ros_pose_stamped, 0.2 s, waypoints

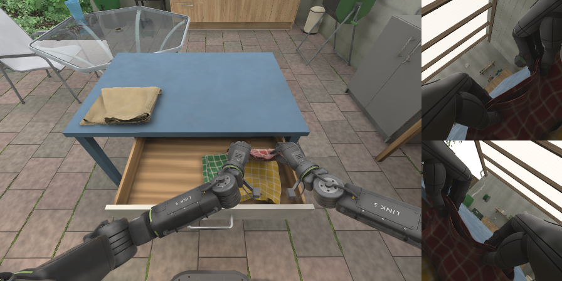R 505 -221 825, 62 24 -75, 70 27 67, 0, tips 13 30 106, 22 40 105, 2 42 106, -11 39 103, -23 40 92. L 508 -120 825, 62 -24 -75, -70 27 -66, 0, tips 12 -32 105, 16 -44 106, 2 -42 106, -11 -39 102, -23 -40 92. Base. Head 0 50. Camera 130 -2 1338, 64 0 -77, 0 -100 0
right_pose: {position: {x: 0.5049, y: -0.2207, z: 0.8253}, orientation: {x: 0.527, y: 0.771, z: 0.293, w: 0.202}}
right_gripper: {position: 0.0000}
right_thumb: {thumb_x: 0.0130, thumb_y: 0.0299, thumb_z: 0.1059}
right_index: {index_x: 0.0216, index_y: 0.0405, index_z: 0.1050}
right_middle: {middle_x: 0.0025, middle_y: 0.0421, middle_z: 0.1063}
right_ring: {ring_x: -0.0107, ring_y: 0.0386, ring_z: 0.1027}
right_little: {little_x: -0.0228, little_y: 0.0400, little_z: 0.0917}
left_pose: {position: {x: 0.5083, y: -0.1199, z: 0.8248}, orientation: {x: -0.528, y: 0.772, z: -0.292, w: 0.203}}
left_gripper: {position: 0.0000}
left_thumb: {thumb_x: 0.0121, thumb_y: -0.0316, thumb_z: 0.1051}
left_index: {index_x: 0.0162, index_y: -0.0438, index_z: 0.1059}
left_middle: {middle_x: 0.0024, middle_y: -0.0417, middle_z: 0.1058}
left_ring: {ring_x: -0.0107, ring_y: -0.0386, ring_z: 0.1025}
left_little: {little_x: -0.0228, little_y: -0.0398, little_z: 0.0918}
base: {forward: 0.0000, left: 0.0000, turn_left: 0.000}
head: {pan: 0.000, tilt: 0.871}

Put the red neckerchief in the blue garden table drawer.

right_pose: {position: {x: 0.4943, y: -0.2207, z: 0.8155}, orientation: {x: 0.528, y: 0.787, z: 0.263, w: 0.177}}
right_thumb: {thumb_x: 0.0150, thumb_y: 0.0574, thumb_z: 0.0940}
right_index: {index_x: 0.0161, index_y: 0.0293, index_z: 0.1000}
right_middle: {middle_x: 0.0041, middle_y: 0.0346, middle_z: 0.1026}
right_ring: {ring_x: -0.0105, ring_y: 0.0386, ring_z: 0.1023}
right_little: {little_x: -0.0231, little_y: 0.0402, little_z: 0.0917}
left_pose: {position: {x: 0.4973, y: -0.1185, z: 0.8148}, orientation: {x: -0.529, y: 0.788, z: -0.261, w: 0.180}}
left_thumb: {thumb_x: 0.0151, thumb_y: -0.0560, thumb_z: 0.0944}
left_index: {index_x: 0.0163, index_y: -0.0284, index_z: 0.0993}
left_middle: {middle_x: 0.0036, middle_y: -0.0351, middle_z: 0.1023}
left_ring: {ring_x: -0.0104, ring_y: -0.0388, ring_z: 0.1022}
left_little: {little_x: -0.0227, little_y: -0.0398, little_z: 0.0918}
head: {pan: -0.003, tilt: 0.871}
